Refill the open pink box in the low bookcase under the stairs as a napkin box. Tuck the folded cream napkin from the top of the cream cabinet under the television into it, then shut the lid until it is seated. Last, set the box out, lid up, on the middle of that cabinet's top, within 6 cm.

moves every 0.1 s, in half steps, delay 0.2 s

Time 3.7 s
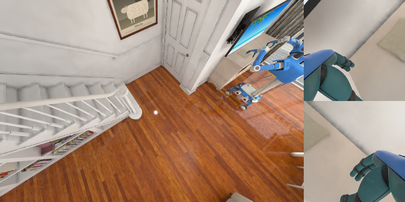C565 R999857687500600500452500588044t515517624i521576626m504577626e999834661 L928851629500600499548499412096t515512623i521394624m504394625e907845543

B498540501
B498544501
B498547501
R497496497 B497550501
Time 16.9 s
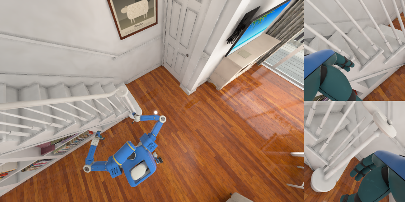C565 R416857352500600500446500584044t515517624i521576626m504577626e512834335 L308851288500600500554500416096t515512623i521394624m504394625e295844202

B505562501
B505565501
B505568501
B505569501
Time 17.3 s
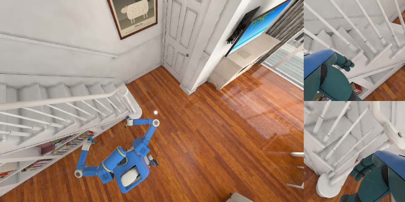C565 R393857340500600500446500584044t515517624i521576626m504577626e489834322 L284851275500600500554500416096t515512623i521394624m504394625e272844189

B506572501
B506574501
B505574501
B505575501
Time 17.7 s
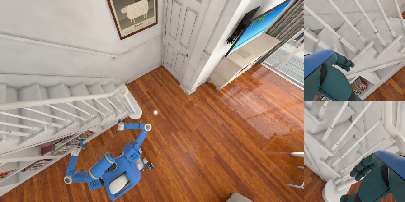C565 R365857325500600500446500584044t515517624i521576626m504577626e462834308 L257851260500600500554500416096t515512623i521394624m504394625e245844175

B506577500
B506578500
B506578501
B506579501
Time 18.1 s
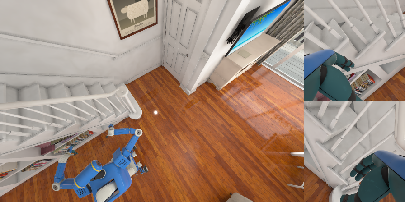C565 R337857310500600500446500584044t515517624i521576626m504577626e434834293 L229851245500600500554500416096t515512623i521394624m504394625e218844159

B506579501
B506579501
B506578501
B506578501
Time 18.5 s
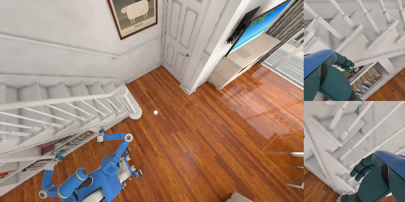C565 R311857296500600500446500584044t515517624i521576626m504577626e404834278 L202851230500600500554500416096t515512623i521394624m504394625e188844143

B505578501
B505578501
B506576501
B506575501
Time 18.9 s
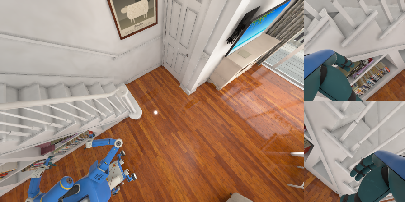C565 R282857280500600500445500584044t515517624i521576626m504577626e375834262 L174851214500600500555500416096t515512623i521394624m504394625e160844127

B506573501
B505571500
B505569500
B505567501
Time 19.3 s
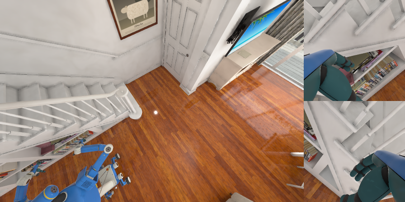C565 R251857263500600500445500584044t515517624i521576626m504577626e348834247 L143851197500600500555500416096t515512623i521394624m504394625e133844112

B505564501
B505563501
B504560501
B504557501
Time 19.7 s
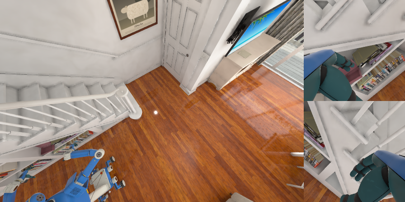C565 R227857250500600500445500584044t515517624i521576626m504577626e323834234 L119851184500600500555500416096t515512623i521394624m504394625e109844098

B504554500
B504551500
B504548501
B503544501
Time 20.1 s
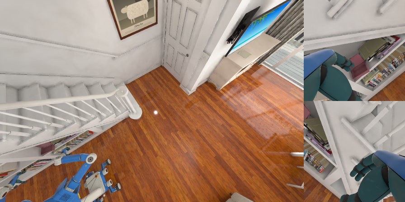C565 R209857240500600500445500584044t515517624i521576626m504577626e303834223 L102851174500600500555500417096t515512623i521394624m504394625e088844087

B503540500
B503537500
B503533500
B502530501
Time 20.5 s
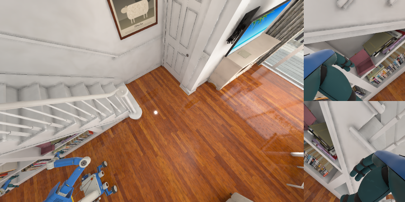C565 R192857231500600500445500583044t515517624i521576626m504577626e288834215 L085851164500600500555500417096t515512623i521394624m504394625e073844078

B502526501
B502522500
B501518500
B501514500
